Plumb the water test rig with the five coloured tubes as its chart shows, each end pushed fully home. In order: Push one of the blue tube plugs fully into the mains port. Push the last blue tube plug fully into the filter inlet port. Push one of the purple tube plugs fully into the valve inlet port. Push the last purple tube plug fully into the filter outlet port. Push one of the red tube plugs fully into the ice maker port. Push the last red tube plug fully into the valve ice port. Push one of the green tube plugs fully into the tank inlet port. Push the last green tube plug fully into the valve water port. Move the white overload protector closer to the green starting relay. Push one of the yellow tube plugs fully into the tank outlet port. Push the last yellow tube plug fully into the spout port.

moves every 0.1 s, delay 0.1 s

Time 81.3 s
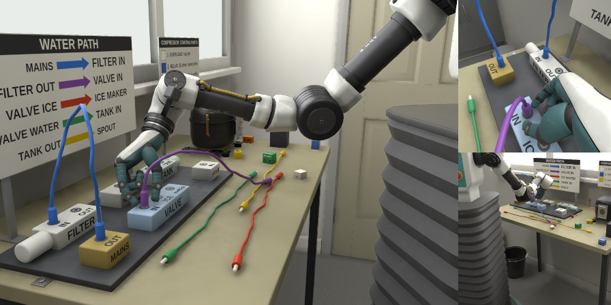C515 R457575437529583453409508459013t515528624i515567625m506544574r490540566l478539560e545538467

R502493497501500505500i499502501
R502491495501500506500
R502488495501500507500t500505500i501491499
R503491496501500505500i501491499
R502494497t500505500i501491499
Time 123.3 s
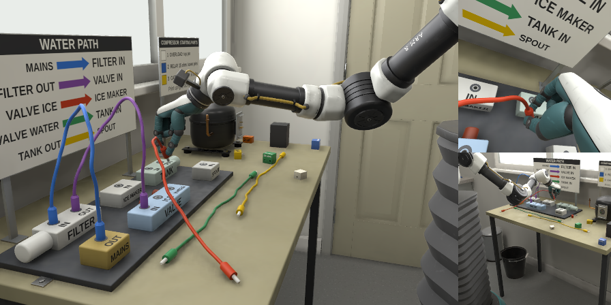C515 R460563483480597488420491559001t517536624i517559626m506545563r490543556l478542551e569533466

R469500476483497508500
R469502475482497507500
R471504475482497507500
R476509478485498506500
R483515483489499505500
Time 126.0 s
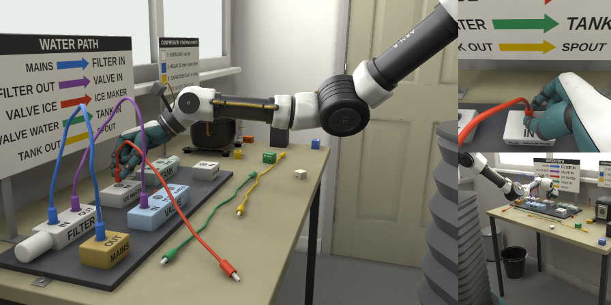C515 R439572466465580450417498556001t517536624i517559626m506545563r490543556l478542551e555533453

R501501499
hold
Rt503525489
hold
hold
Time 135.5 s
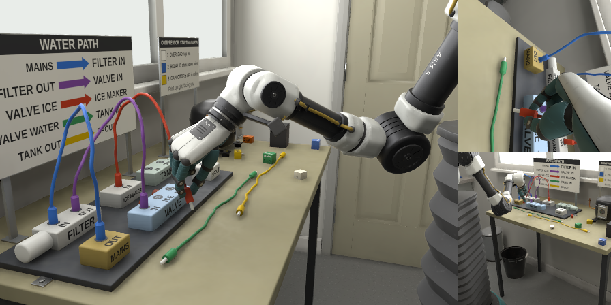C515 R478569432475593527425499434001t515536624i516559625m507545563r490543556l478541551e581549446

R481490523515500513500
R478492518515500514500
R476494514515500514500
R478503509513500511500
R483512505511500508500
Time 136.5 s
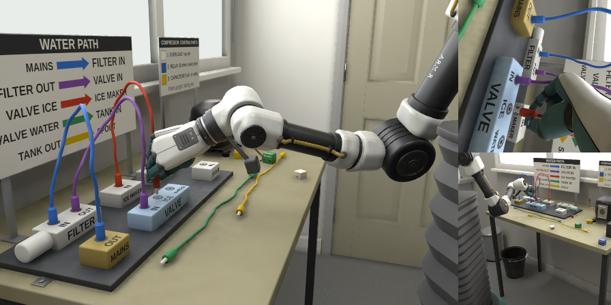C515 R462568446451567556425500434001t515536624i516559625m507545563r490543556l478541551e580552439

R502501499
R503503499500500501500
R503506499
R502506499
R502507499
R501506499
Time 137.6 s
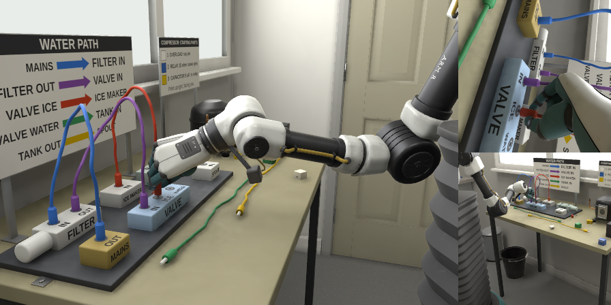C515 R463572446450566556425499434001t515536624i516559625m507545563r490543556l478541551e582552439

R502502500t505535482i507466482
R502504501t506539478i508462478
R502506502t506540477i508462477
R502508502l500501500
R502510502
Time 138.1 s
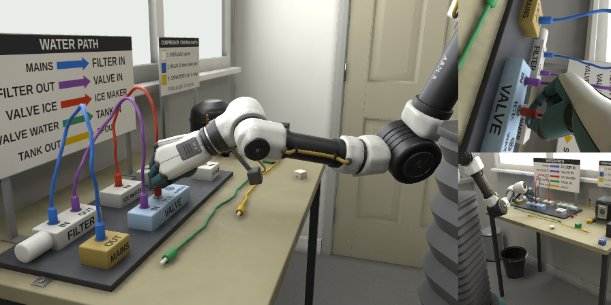C515 R463573446449566556425498434000t514538623i516560625m507545563r490543556l478541551e582552439

R502510502
R502510502
hold
hold
R501504501
R501501501t506536480
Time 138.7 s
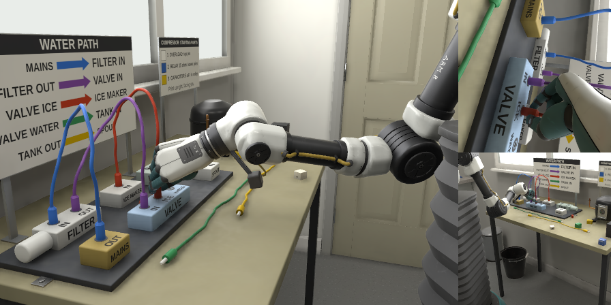C515 R463574447449566556425498434000t514539623i515561625m507545563r490543556l478542551e583553439

R501499500t505527487i506469485m500500502r500500502l501499502
R501498500t502507497i502488496m500498506r500499503
R501498499t501491501i500503500m500499508r501498508l501497506
Rt500489501i499505500r500499505l501498507
R501498500t500489501i499505500m499500503
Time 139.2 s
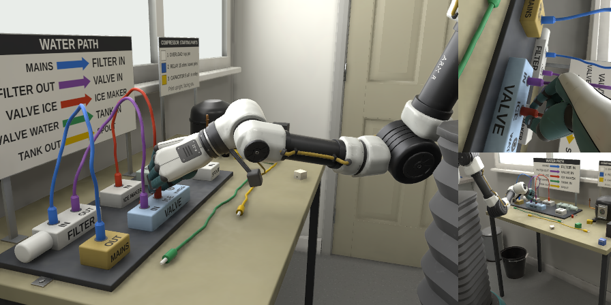C515 R463574447450566556425499434002t515536623i515562625m507543568r490541560l478540554e583553439

R503497499500501500500t500495501m499500502r500500502
R516494496500504500500t500499500i500501500m500500502r500500502
R530492494500508499500t500501500i500499500m500500502r500500502l500500501
R540492502500513499500m500500502
R542494515500518499500t500502500r500499501
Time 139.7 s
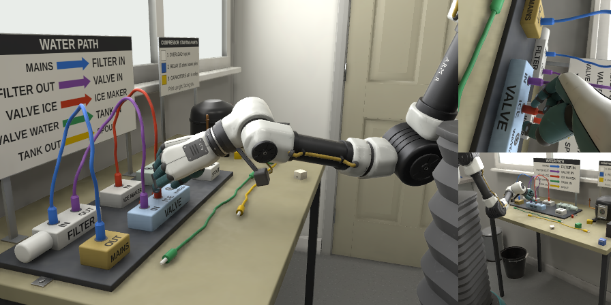C515 R469573446453567558422499438014t515527624i515568626m506544572r490541565l479539559e587554438

R538497527501520499500t501508498i501494498r500499500l500500499
R530499535502521498500t500501500i500499500m500500501r500499501l501500500
R522501540502520498500t500505499i501494499m500500499r500500499l501500499
R518502543502521498500t500509497i501490497m500500497r500500497l501500497
R518503544503521498500t500498501i500501501m500500501r500500501l500500501
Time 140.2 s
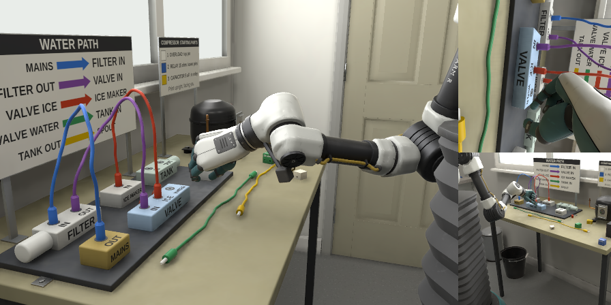C515 R487572460476567570406502466007t515531624i516563625m506543574r490540566l479539559e597553445

R520503544504521499500m500500502r500500502l500500501
R522503543504520500500i499507502r500500502
R523503542504520501500
R523504541504520501500
R522504540504520501500t500499500
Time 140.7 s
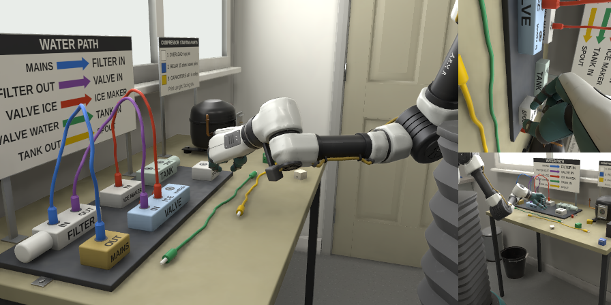C515 R498574482502563577400503500009t515530625i515564625m506544574r490540566l479539559e599547457

R521504539503520501500
R520504538503520501500
R517509533503517500500
R513512525503514500500
R507509513
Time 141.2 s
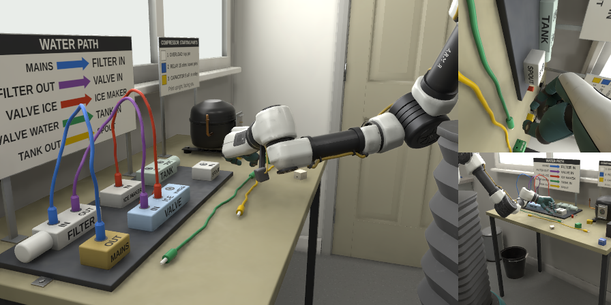C515 R509577501527560576406501533010t515529625i515564625m506544574r490540566l479539559e598542465

hold
R500499499500500500500
hold
R500499499
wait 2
R499499499
hold
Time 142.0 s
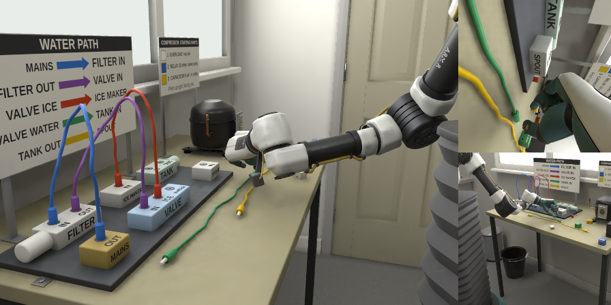C515 R511580505532559574408500539010t515529625i515564625m506544574r490540566l479539559e598542464

hold
R500499499
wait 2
R498505498
R497512497
R497516497499499500500
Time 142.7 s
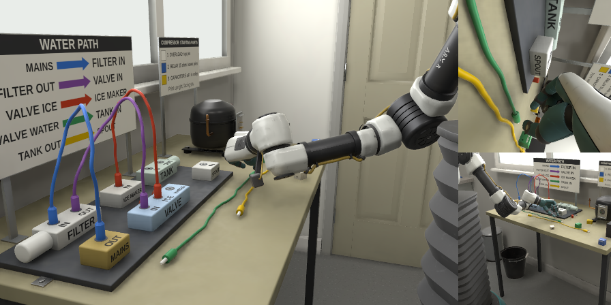C515 R511581505532559574408500539010t515529625i515564625m506544574r490540566l479539559e597542464

R498514498
R501510500
R504505501500500501500
R507501504
R508500507
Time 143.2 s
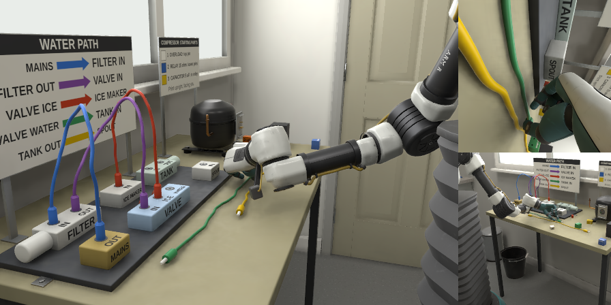C515 R511587505531560574408500538010t515529625i515564625m506544574r490540566l479539559e597545460

R508500510t501499500
R506500511
R504499509t502499500
R503499507
hold
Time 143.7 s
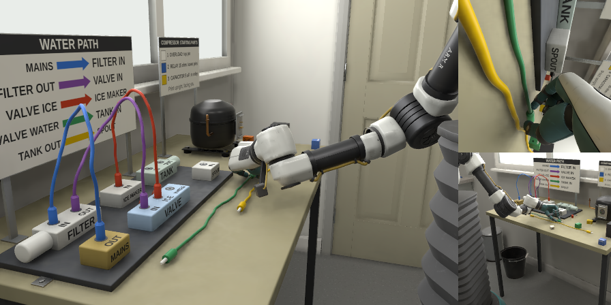C515 R514587509531560574408500539010t514529624i515564625m506544574r490540566l479539559e600542465

hold
Rt503499500
Rt501505500i500495500
hold
Ri501495500
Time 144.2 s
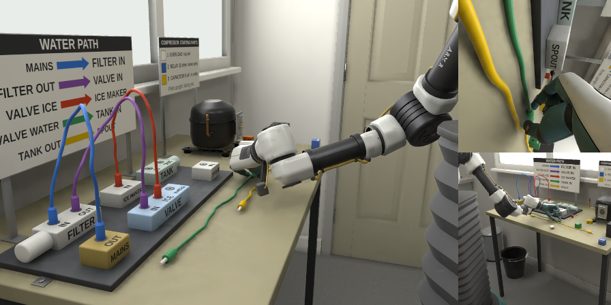C515 R514587510531560574408500539007t515531624i515562626m506544574r490540566l479539559e600541466

Rt500504500i501495500
Rt501504499i501495499
R500499499t501514495i502486494m500500497r500501498l500500498
Rt503522491i504477490r500500497
Rt503524490i504477489m500500497r500500497l501500497
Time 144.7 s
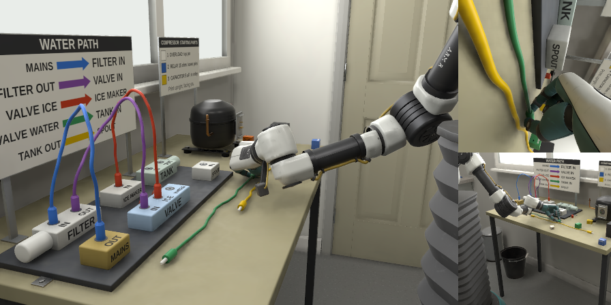C515 R514588510531560574408500538002t515534624i516558625m506544573r490541565l479539558e600541466

Rt503524490i504476489m500500497r500500497
Rt503523491m500500497r500500497l501501497
Ri503476489m500500497r500500497
Rm500500497r500500497l500500498
Rt506523491m500500497r500501497l500500498
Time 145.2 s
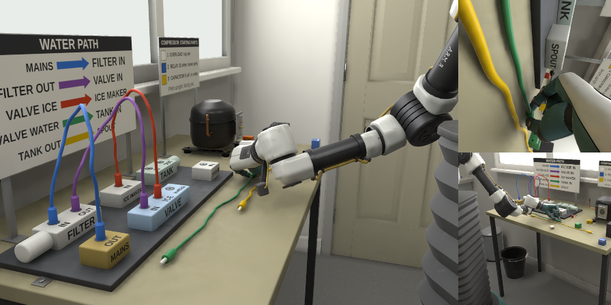C515 R514587510531560574408500538001t513535623i518558625m507544568r490540560l479540554e600541466

hold
Rm500500497r500501498l500501498
hold
hold
R494484500498502503500m500501498r499501499l500501499
R488471501495504507500
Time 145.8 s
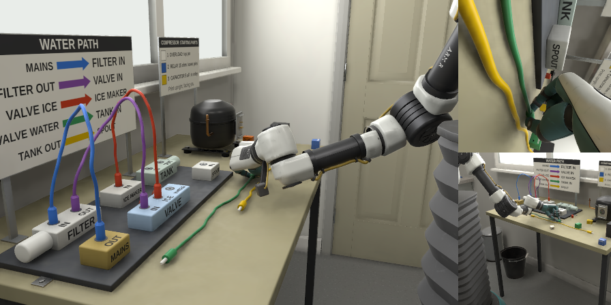C515 R514588510531560574408500538001t514535624i517558625m507544564r490541557l478541552e600541466

R480465501491505511500
R476471500489506513500
R474476498488507514500
R473478497487507515500
R473480496487507515500
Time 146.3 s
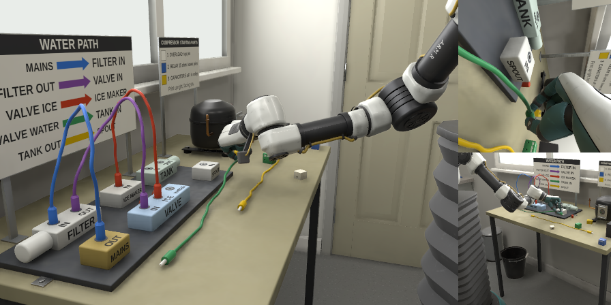C515 R505575510525575562412490547001t514535624i517558625m507545563r490542556l478542551e594534473

R472481496488507515500
R473484495488506515500
R473486495487506515500
R473488495487506515500t507523491r500501499
R472491494487506515500
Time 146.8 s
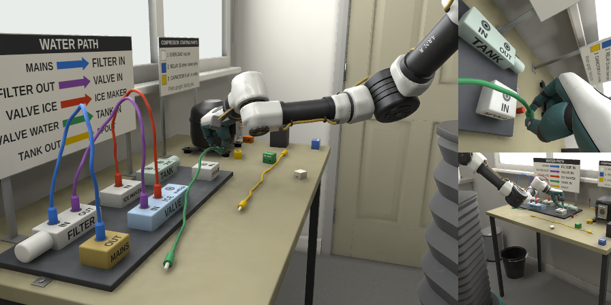C515 R491568508509591541422480560001t514535624i517558625m507545563r490542556l478542551e586530476

R473493493487506514500
R473494493486506514500
R474494493486506514500
R474494493486506514500
R474495493486505514500t503524490i504477490
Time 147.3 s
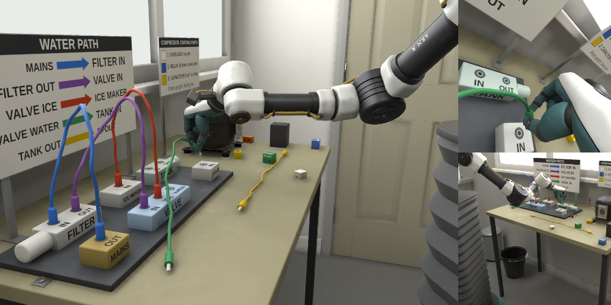C515 R476566504489598519435479573002t517535624i517558625m507545562r490543556l478542551e579531472

R474496493486505513500
R476496493485505513500
R476496493485505513500
R478496493485504513500
R479497493484504513500
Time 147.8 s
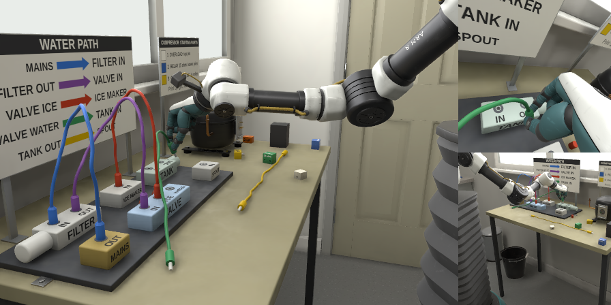C515 R462564501468595497446485583002t516535624i516558625m507545562r490543556l478542551e571531469

R480497493484505513500
R481500494484505512500
R485507494487504510500
R489513495490503507500
R494512496494502504500t502524490
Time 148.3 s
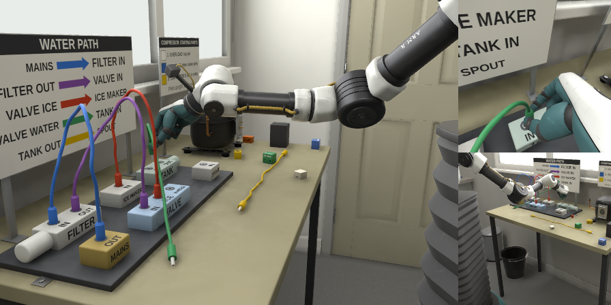C515 R451565497449582476454497589002t516535624i516558625m507545562r490543556l478542551e566531465

hold
hold
hold
hold
hold
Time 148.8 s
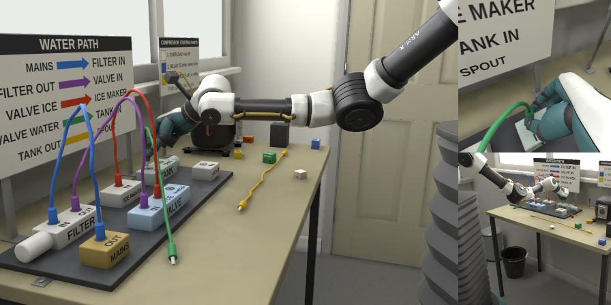C515 R449568496445579473456500590002t515535624i516558625m507545562r490543556l478542551e565532463

R502497500
R503497500
hold
hold
hold
R501499498501500501500
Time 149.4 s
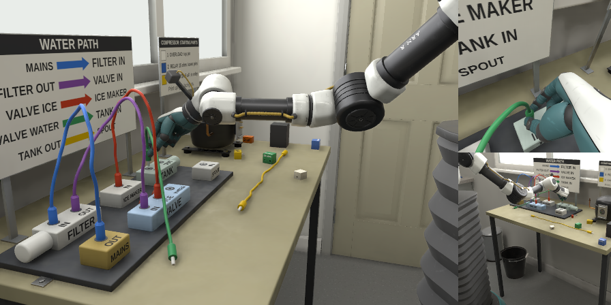C515 R450568497445579473456500590002t515535624i516558625m507545562r490543556l478542551e566532464

R501502498502500502500
R502505498
R502506498501500501500
R502506499
R501505499
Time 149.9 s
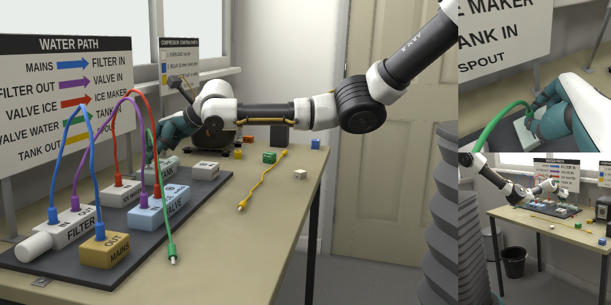C515 R450570496444579475456498590002t515535624i516558625m507545562r490543556l478542551e566534463

R501503499
hold
hold
R500504498t504534483i507467481
R500505497t505538479i508463477
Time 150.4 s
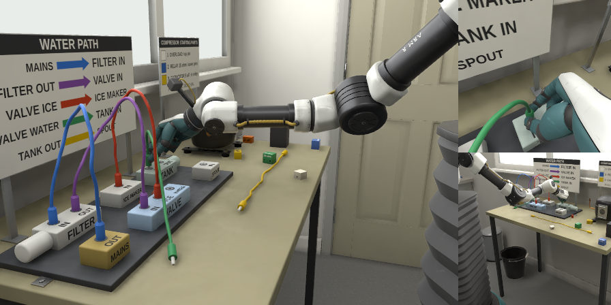C515 R450571496444579475456497590001t515535624i516558625m507545562r490543556l478542551e566534462

R500507497t505539479i508462477
R500509497
R500511497i508461476
R500512497
R500512497
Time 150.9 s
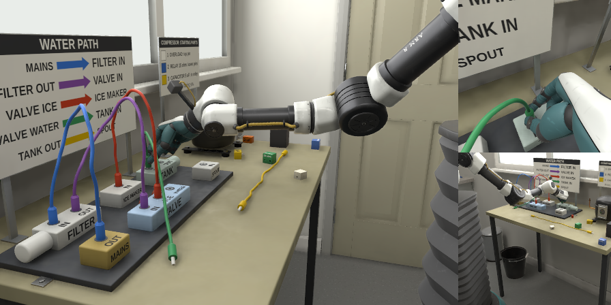C515 R450572496443578475456496590001t515536623i516558625m507545562r490543556l478542551e565534461

R500512497
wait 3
R501513498
hold
R501513498
R501513498
hold
hold
R501513498
hold
R502514498
